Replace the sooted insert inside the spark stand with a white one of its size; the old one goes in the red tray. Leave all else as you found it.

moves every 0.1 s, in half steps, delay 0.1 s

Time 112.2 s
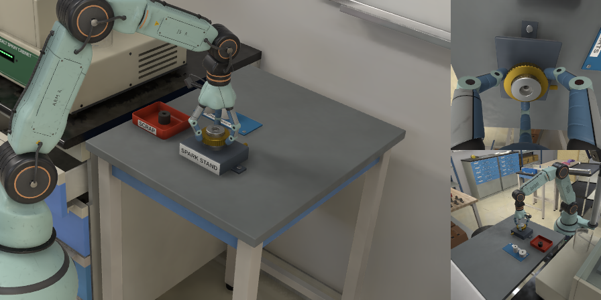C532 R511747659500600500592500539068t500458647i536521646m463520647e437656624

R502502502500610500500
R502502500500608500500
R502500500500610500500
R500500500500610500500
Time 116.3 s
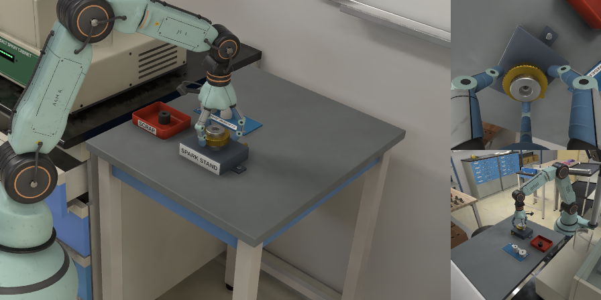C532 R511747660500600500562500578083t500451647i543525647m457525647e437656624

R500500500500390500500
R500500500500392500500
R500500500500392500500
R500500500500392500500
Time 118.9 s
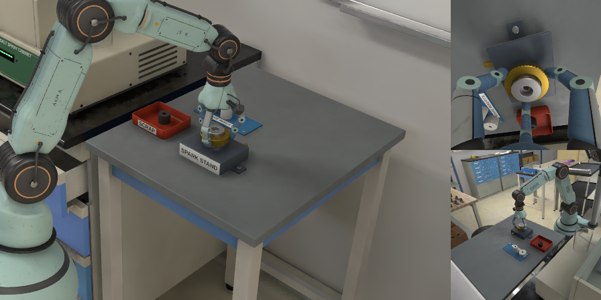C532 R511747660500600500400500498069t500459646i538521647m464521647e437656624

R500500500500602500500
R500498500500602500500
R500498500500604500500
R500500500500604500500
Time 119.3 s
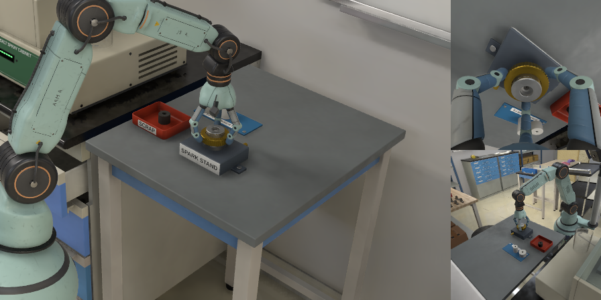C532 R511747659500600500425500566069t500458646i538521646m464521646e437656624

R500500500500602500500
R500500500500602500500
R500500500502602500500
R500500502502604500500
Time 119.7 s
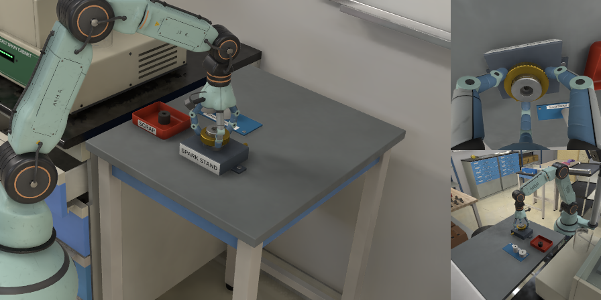C532 R511747659500600500494500600069t500458646i538521646m464521646e437656624

R500500502500602500500
R500500502500604500500
R500500502500602500500
R500500502500604500500
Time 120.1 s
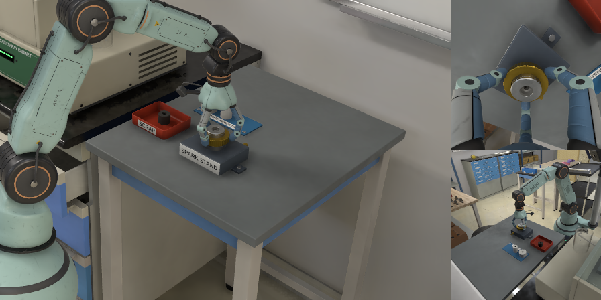C532 R511747659500600500566500575069t500458646i538521646m463521646e437656624

R500500502500604500500
R500498502502602500500
R500498502502602500500
R500500502500602500500
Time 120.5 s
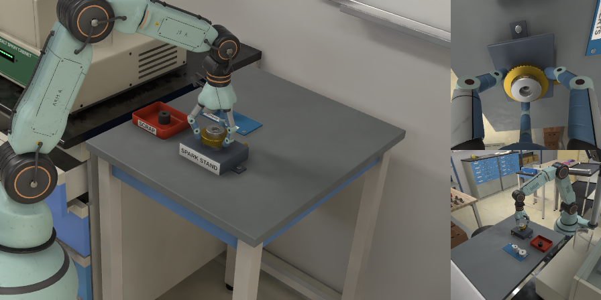C532 R511747659500600500600500507069t500458646i537521646m463521646e437656624

R500500502500604500500
R502500502500602500500
R502500500500602500500
R502500500500602500500
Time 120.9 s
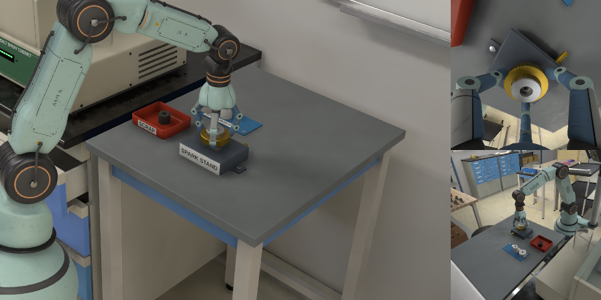C532 R511747659500600500575500434069t500458646i537521646m463521646e437656624

R500500500500604500500
R500500500500602500500
R502500500500602500500
R502500500500598500500
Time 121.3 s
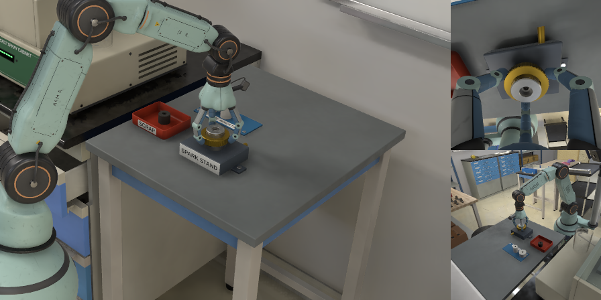C532 R511747660500600500507500400069t500458646i537521646m463521646e437656624

R500498500500584500500
R500498500500564500500i491497498m508493498
R502500500500536500500
R500500500500514500500i488501498m505489498
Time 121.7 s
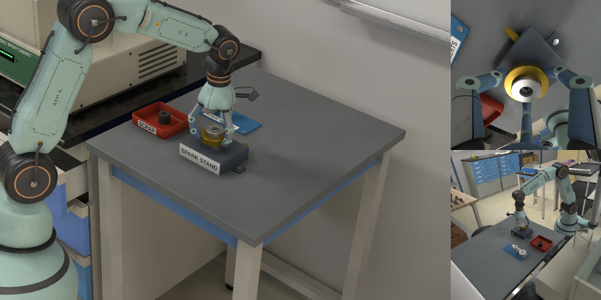C532 R511747660500600500448500415069t500458646i539518646m465524646e437656624

Ri487503499m504487498
hold
Rt500509499i483503498m506484498
R500500500500508500500t500516496i474498494m514479494
R500500500500514500500t500523494i467492490m522474490
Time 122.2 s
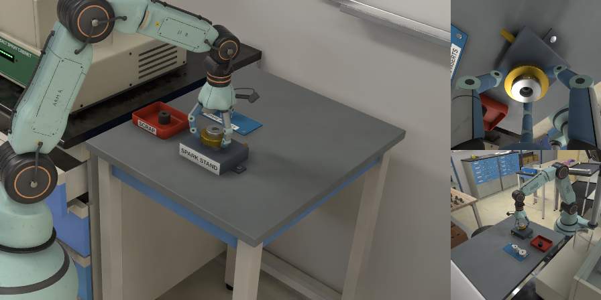C532 R511747660500600500444500417069t500458646i539519646m465525646e437656624

R500500500500522500500t500523493m522474489
R500498500500530500500m522473489
R500498500500534500500i467494489m520471489
R502498500500536500500i465497489m518469489
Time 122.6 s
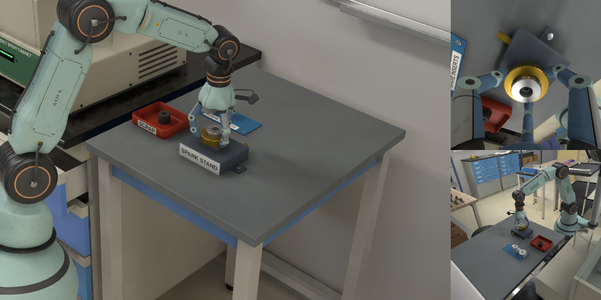C532 R511747660500600500435500424067t500459646i539516646m468526646e437656624

R502498500500534500500i464501490m516466489
R500498500500530500500i464504490m515463488
R500498500500522500500i464507490m514461488
R500498500500516500500t501523493i463509490
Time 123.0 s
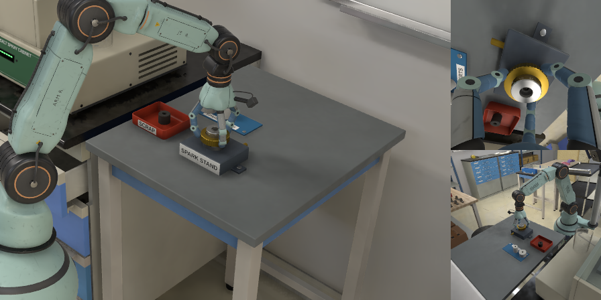C532 R511747660500600500422500437067t500460646i540511646m471530646e437656624

hold
hold
Rt500511498i480502497m508479497
Rt500499500i500499500m501500500
Rt500498500i502501500m498501500
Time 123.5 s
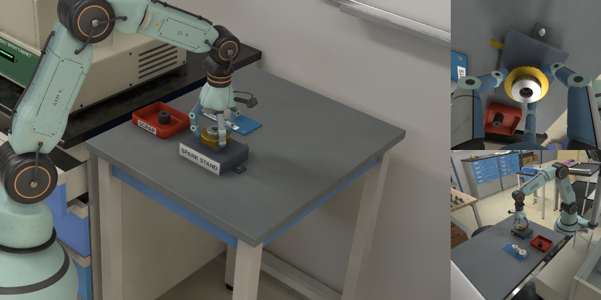C532 R511747660500600500421500438068t500459646i541511646m472532645e437656624

Rt500496500i502504500m495501500
Rt500490500i507508500m489502500
Rt500490500i505512501m486497501
Rt500494500i502511501m489495501
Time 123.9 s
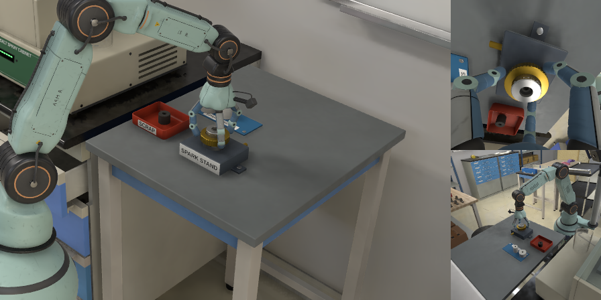C532 R511747660500600500419500442081t500451646i546515646m465534646e437656624

Rm494494500
Ri498504500m497496500
hold
R500494500
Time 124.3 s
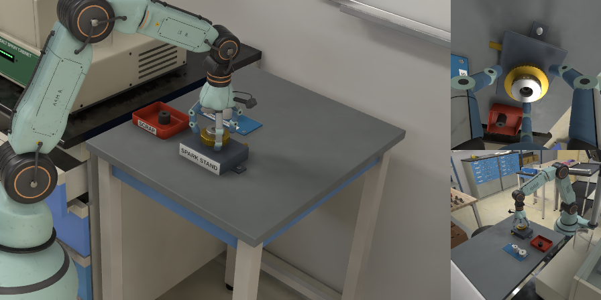C532 R511747660500600500418500442088t500448646i545525647m456527646e437656624

R500484500m500499500
R500472500m500499500
R500458500
R498452500503500496500
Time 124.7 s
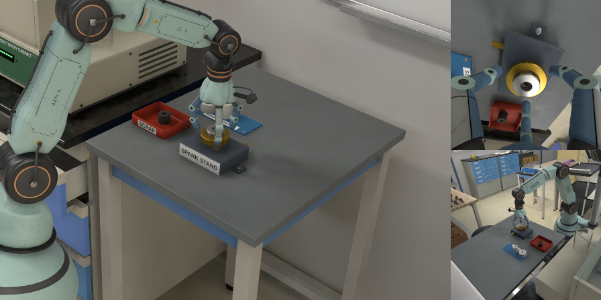C532 R511743660500600500418500442088t500448646i545526647m455526646e436656624

R496458497506498489500
R491460494509494483500
R485456493512494478500
R479454490513494472500
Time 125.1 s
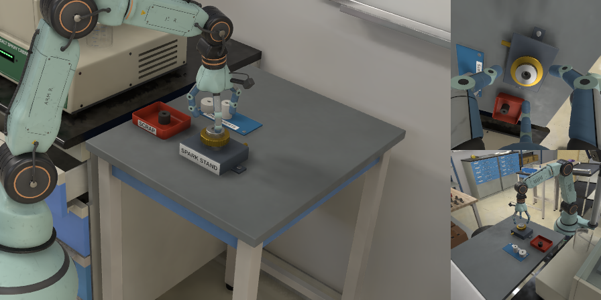C532 R510733659510599506420511441088t500448646i545526647m455526646e429652620

R476454485514492470500
R474458485513492472500
R476464487513494472500
R480472488513494472500
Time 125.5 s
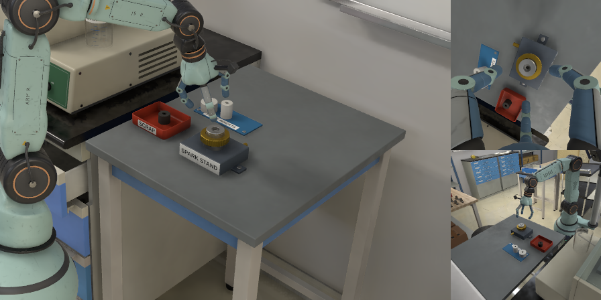C532 R505723656530594517429534439088t500448646i545526647m455526646e411648612

R484478489511494472500
R487484493511494474500
R493490497508494479500
R496496497505496487500
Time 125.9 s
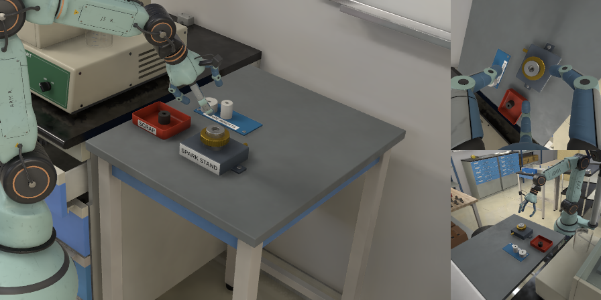C532 R502719655548584527441553440088t500448646i545526647m455526646e396647605

hold
R500500500500500498500
hold
hold
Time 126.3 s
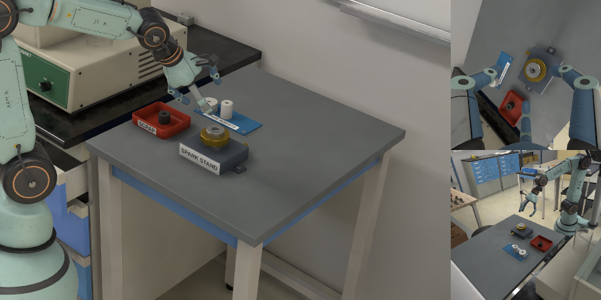C532 R502718655551581529444557440088t500448646i545526647m455526646e393647603

hold
hold
hold
hold
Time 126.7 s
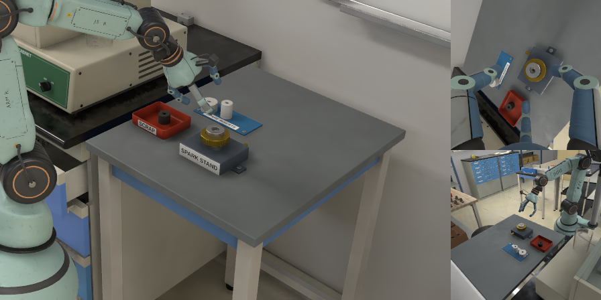C532 R502718655551581529444557440088t500448646i545526647m455526646e393647603

hold
hold
hold
hold
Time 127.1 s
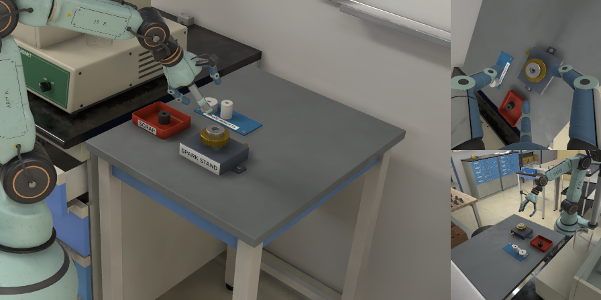C532 R502718655551581529444557440088t500448646i545526647m455526646e393647603

done
